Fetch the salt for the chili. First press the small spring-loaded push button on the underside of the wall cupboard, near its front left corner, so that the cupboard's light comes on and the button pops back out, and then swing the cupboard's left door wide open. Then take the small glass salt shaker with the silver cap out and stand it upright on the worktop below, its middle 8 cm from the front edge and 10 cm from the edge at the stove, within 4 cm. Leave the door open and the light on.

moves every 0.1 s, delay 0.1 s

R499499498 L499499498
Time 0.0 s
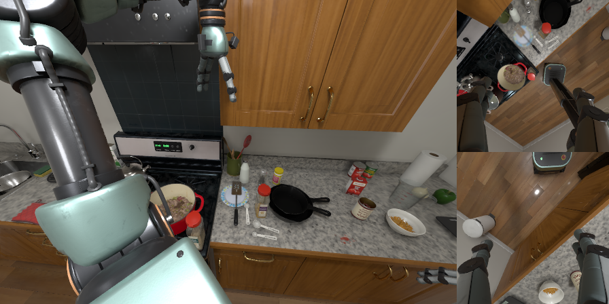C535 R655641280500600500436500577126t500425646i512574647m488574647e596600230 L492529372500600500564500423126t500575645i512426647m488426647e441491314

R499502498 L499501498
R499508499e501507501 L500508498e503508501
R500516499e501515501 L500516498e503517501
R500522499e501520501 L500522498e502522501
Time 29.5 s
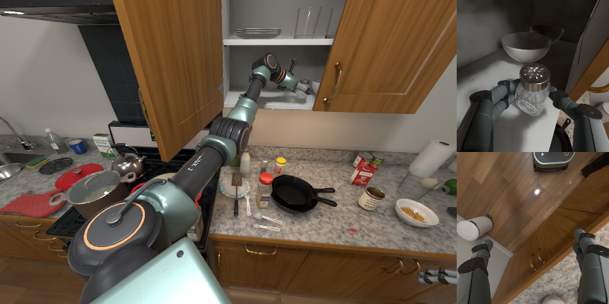C535 R655641280500600500436500577126t500425646i512574647m488574647e595600230 L583544432583544533537500407039t500530645i512476646m488472646e502554349

L491494479500495500500
L489495474500493500500
L487496470501492500500
L486498467501491501500
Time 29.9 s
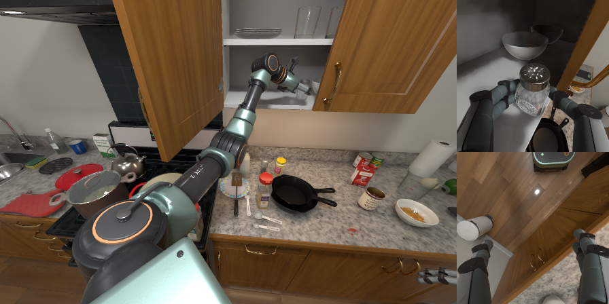C535 R655641280500600500436500577126t500425646i512574647m488574647e595600229 L579543424580544540545500410039t500530645i512476646m488472646e501566349

L484506465501489501500
L482513464502488500500
L479522464502486500500
L476533465502484501500
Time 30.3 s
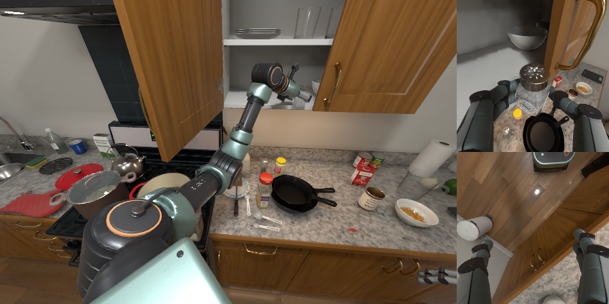C535 R655641280500600500436500577126t500425646i512574647m488574647e595600230 L571549409570543557562503421039t500530645i512476646m488472646e496589345

L474542466502483501500
L474545469501484500500
L474546472501485500500
L473547474501486500500
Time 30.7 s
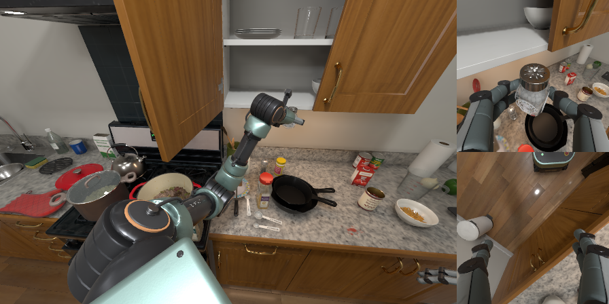C535 R655641280500600500436500577126t500425646i512574647m488574647e595600230 L559568396554541573579505438039t500530645i512476646m488472646e489610333

L472547476500487499500
L471549478500488499500
L470548479500489499500
L469548479499489499500
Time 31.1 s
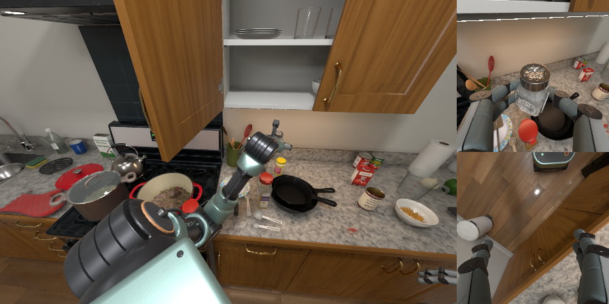C535 R655641280500600500436500577126t500425646i512574647m488574647e595600230 L547589387541540582588504454039t500530645i512476646m488472646e477627317

L469546480499490499500
L468546480499491500500
L469544481499492500500
L468546481499492499500
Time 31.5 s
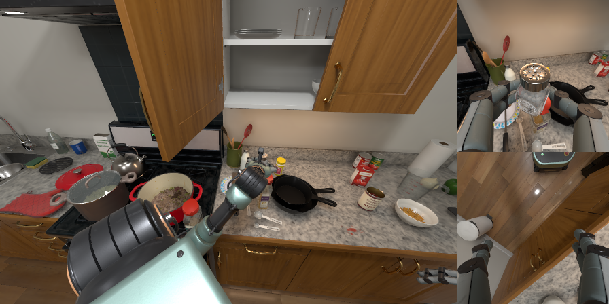C535 R655641280500600500436500577126t500425646i512574647m488574647e595600230 L535607379531541586594502465039t500530645i512476646m488472646e465634303

L467546481499492499500
L468544481499492500500
L468546481499493500500
L469545481499494500500
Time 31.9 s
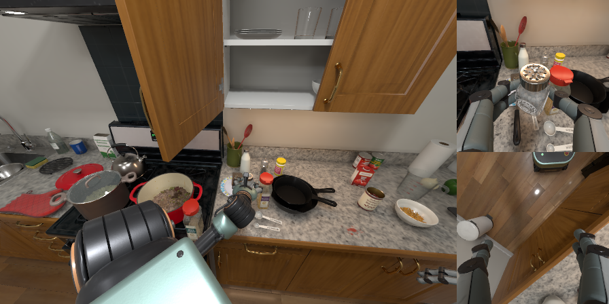C535 R655641280500600500436500577126t500425646i512574647m488574647e596600230 L521627372521542588597501476039t500530645i512476646m488472646e448636284

L468547481499494500500
L469546482499494500500
L472547483499495500500
L476545485499496500500
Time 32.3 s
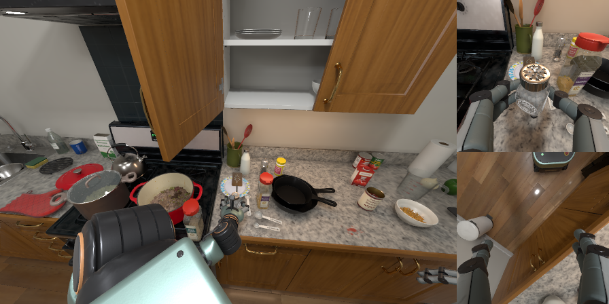C535 R655641280500600500436500577126t500425646i512574647m488574647e596599230 L506651363513543589599501485039t500530645i512476646m488472646e433630265

L480542487499497500500
L486536491
L491530494
L495523496
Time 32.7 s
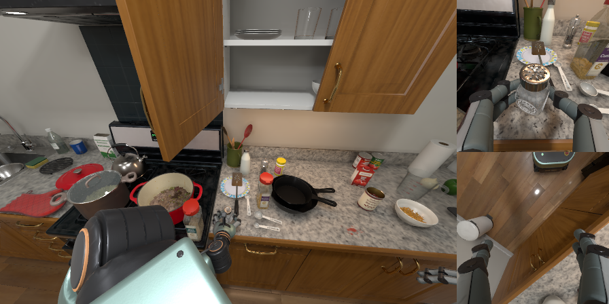C535 R655641280500600500436500577126t500425646i512574647m488574647e596599230 L500668359511544589599500488039t500530645i512476646m488472646e431627260

L497516498
L499512499
L499509499
L499507499
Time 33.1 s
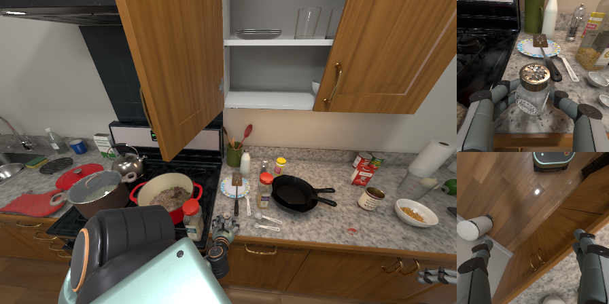C535 R655641280500600500436500577126t500425646i512574647m488574647e596599230 L499674359511544589599500488039t500530645i512476646m488472646e431628259

L499505499
hold
hold
L499499500t500492498i500507498m500506499
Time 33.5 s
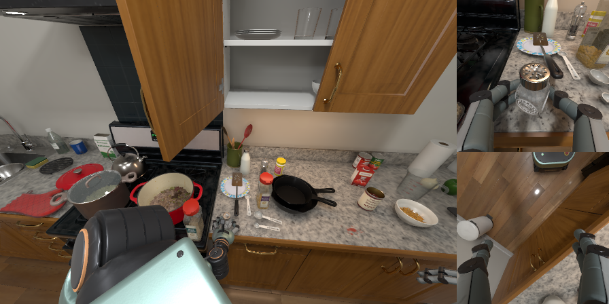C535 R655641280500600500436500577126t500425646i512574647m488574647e596599231 L499675359511543589599500488039t500530645i512476646m488472646e432628260

L499498500t500501500i500501500m500501500
L499498499t500501500i500498500m500499500
L499496499t500502500i500497500m500497500
L500488500501498500500t500503500i500496500m500496500
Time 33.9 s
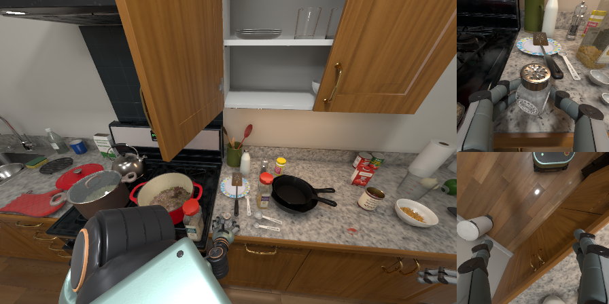C535 R655641280500600500436500577126t500425646i512574647m488574647e596599230 L499675359511544589599500488043t500533645i512474647m488471646e432628260

L501477500502496500500t500507500i500489500m500492500
L502467500502495499500t500514500i500482500m500485500
L501461499502494499500t500511500i500484500
L499457498502493500500
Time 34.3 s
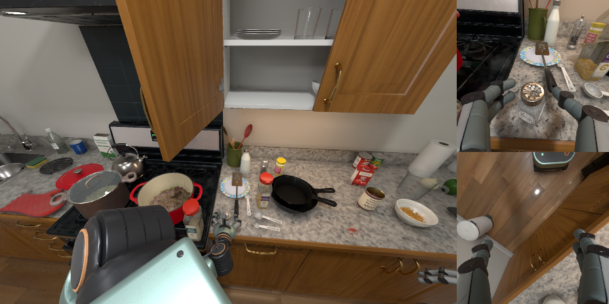C535 R655641280500600500436500577126t500425646i512574647m488574647e596599230 L499661359505541591600500495069t500544646i512459647m488458647e434629257

L498456497502493500500
L498456497502494500500
L497457497502494500500
L497465497502495500500
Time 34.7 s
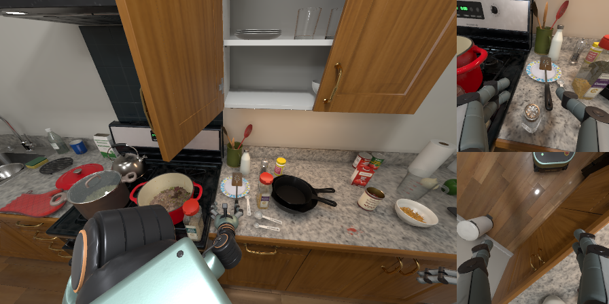C535 R655641280500600500436500577126t500425646i512574647m488574647e596599231 L498643358496539592600500505074t500546645i512455647m488455646e441630253

L497473497502497500500
L498485498501498500500
hold
hold
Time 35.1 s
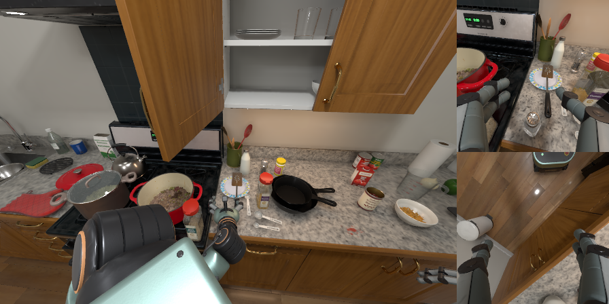C535 R655641280500600500436500577126t500425646i512574647m488574647e596599231 L498635358493538592600500508074t500546645i512455647m488455646e446631250

hold
hold
L499500500
L500500501
L500500501
